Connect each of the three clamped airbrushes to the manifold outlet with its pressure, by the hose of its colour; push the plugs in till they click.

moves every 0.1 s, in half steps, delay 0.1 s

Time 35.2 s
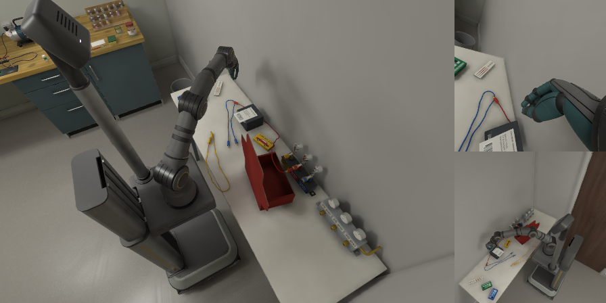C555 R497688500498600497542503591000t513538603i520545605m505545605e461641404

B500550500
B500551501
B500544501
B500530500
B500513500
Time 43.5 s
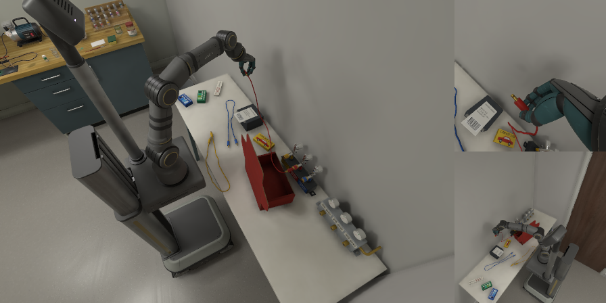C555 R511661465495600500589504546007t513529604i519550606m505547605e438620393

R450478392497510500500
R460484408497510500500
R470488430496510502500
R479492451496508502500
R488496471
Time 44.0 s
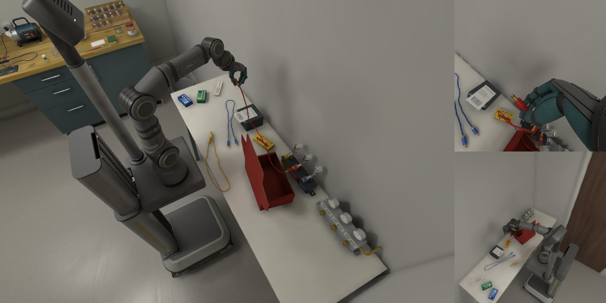C555 R502657447495600499592505539007t513529604i519550606m505547605e426618380

R496498486
hold
hold
hold
hold
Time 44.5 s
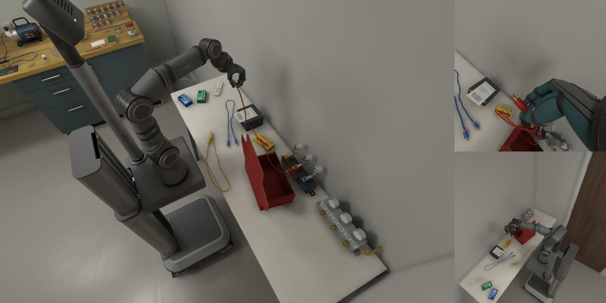C555 R501657445495600498592505539007t513529604i519550606m505547605e425618379

hold
R503500500
hold
hold
R503500500
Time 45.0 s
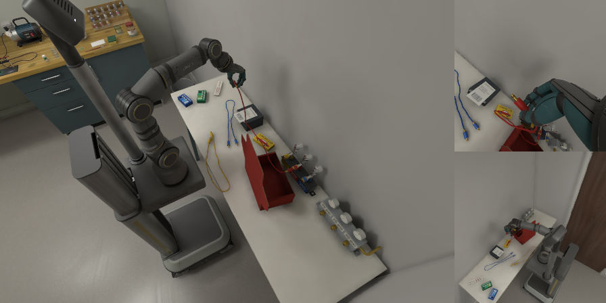C555 R501657445495600498592505539007t513529604i519550606m505547605e425618379

B500499500
B500492500
B500480500
B500467500
B500455500
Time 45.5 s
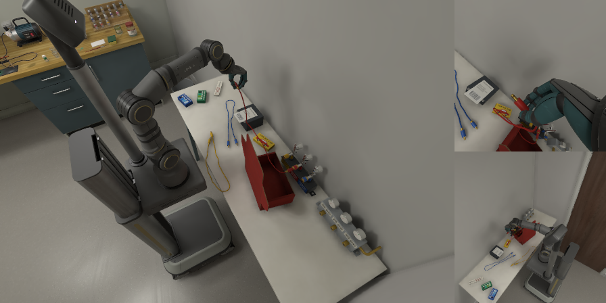C555 R505657439495600498592505539007t513529604i519550606m505547605e428618372

R503500497 B500446500
B500440500
B500437500
B500437500
B501440500
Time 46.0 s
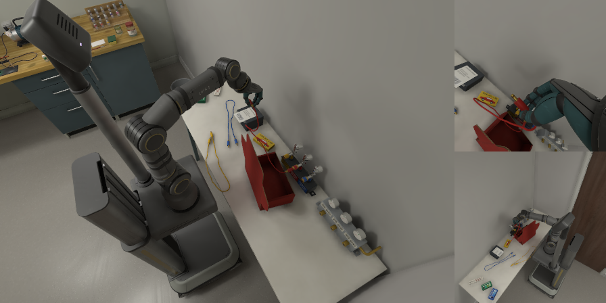C555 R519657410495600498592505539007t513529604i519550606m505547605e442618344

B501446500
Rt500516494i499491497 B500455500
B500466500
B500479500
hold
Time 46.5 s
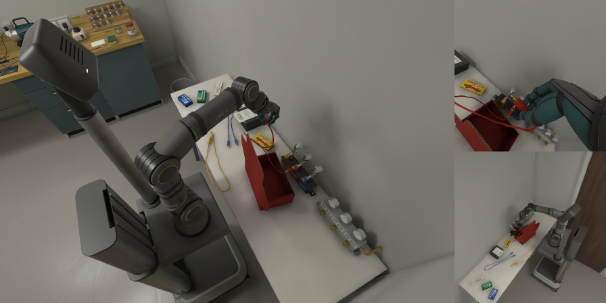C555 R529657390495600499592505539007t512529604i520550605m505547605e452618325

hold
B500500500
hold
hold
hold
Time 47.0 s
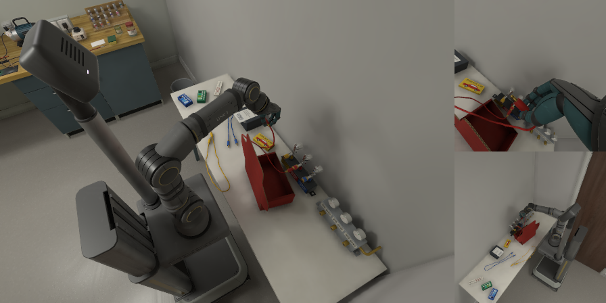C555 R529657390495600499592505539007t512529604i520550605m505547605e452618324

hold
hold
hold
hold
R507502485500504500500
R516506466500506500500
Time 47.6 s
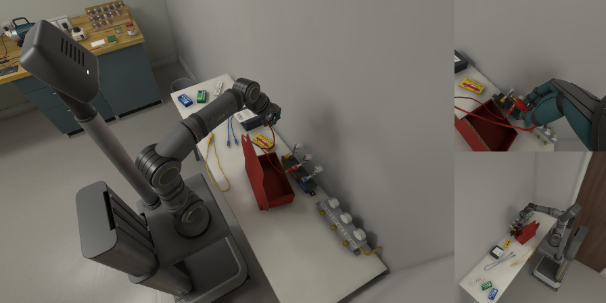C555 R529657390495600498592505538007t512529604i520550605m505547605e452618324

R527514437499514502500
R535520412499520502500
R542526391499526502500t502516494i499492497
R548530378499530502500
R550534372497534503500
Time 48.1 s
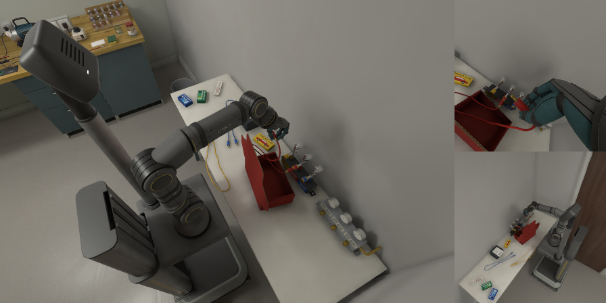C555 R536662372494600499597506524007t512529604i520550605m505547605e449619321

R552538374496536502500
R552542374496538502500
R551546375495540503500
R548548375495544503500
R549550377495546503500
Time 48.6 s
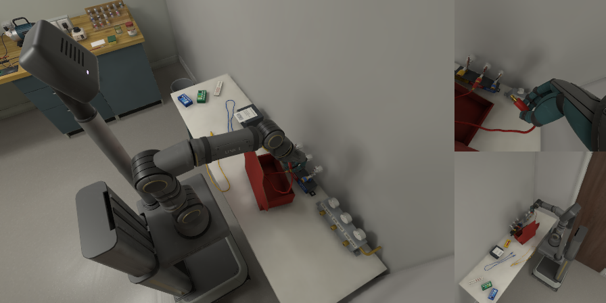C555 R547671345491600498600509495007t512529604i520550605m505547605e450619321

R548554378495546503500
R548558378495546503500
R547562380496544505500
R548564381497542503500
R548568384499538504500
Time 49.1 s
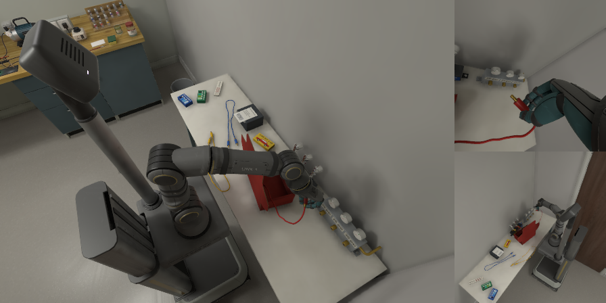C555 R556683318487599500592511463007t512529604i520550605m505547605e460619326

R546574390500536503500t503516494
R546588405503536505500
R545604425505538507500
R537618466508540509500
R527626505511542512500
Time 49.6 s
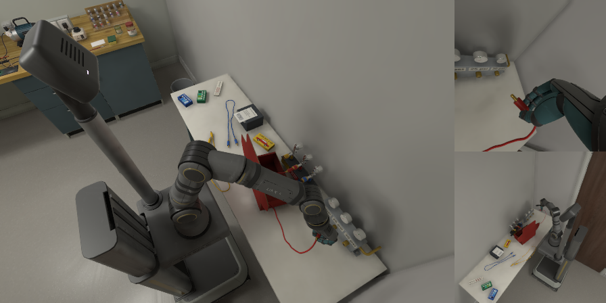C555 R566703300483598507577517439007t513529604i520550605m505547605e481624329

R518624544512542513500
R514618567512540513500
R511612583512538510500
R510608590512536510500
R515602594514534509500
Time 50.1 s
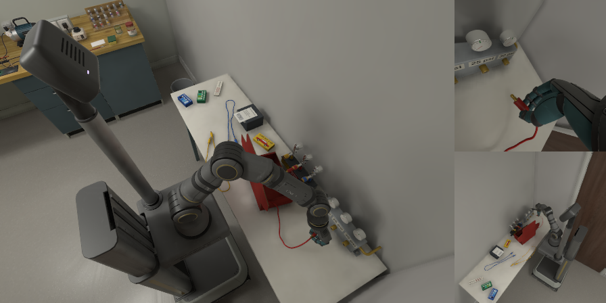C555 R569728314478595521554530421007t513529604i520550605m505547605e497635337

R521596593512530508500
R528582584510524506500
R533568572507518504500
R534548552506512502500
R531532534
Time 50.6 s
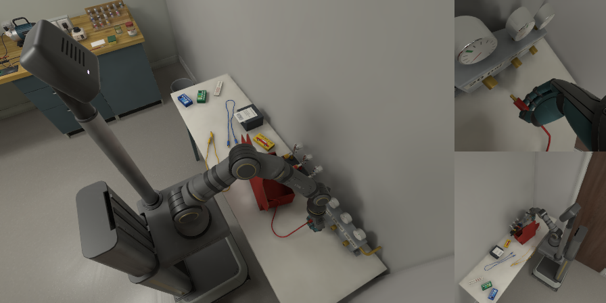C555 R575745331478592532538538416007t513529604i520550605m505547605e507649344

R520516517
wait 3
R500498500
hold
hold
R500498500
